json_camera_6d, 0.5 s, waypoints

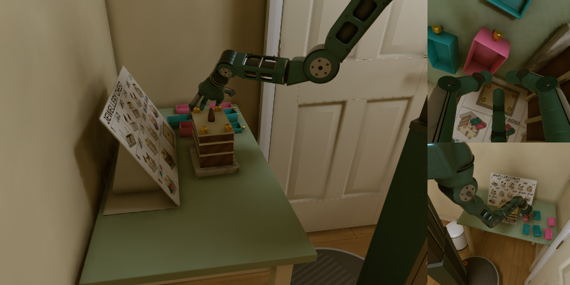R -52 -85 1074, -41 81 42, 6 49 -87, 23, tips 0 -20 152, 18 10 152, -17 10 152. Base. Camera 1331, -1 -87 -49
{"arm": {"position": [-0.052, -0.085, 1.074], "rotation": [0.909, 0.336, 0.245, 0.056, 0.485, -0.873], "gripper": 0.023, "thumb": [0.000, -0.020, 0.152], "index": [0.018, 0.010, 0.152], "middle": [-0.017, 0.010, 0.152]}, "base": [0.000, 0.000, 0.000]}

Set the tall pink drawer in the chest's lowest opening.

{"arm": {"position": [-0.051, -0.049, 1.094], "rotation": [0.910, 0.335, 0.246, 0.057, 0.487, -0.871], "gripper": 0.024, "thumb": [0.000, -0.020, 0.152], "index": [0.018, 0.010, 0.152], "middle": [-0.017, 0.010, 0.152]}, "base": [0.000, 0.000, 0.000]}
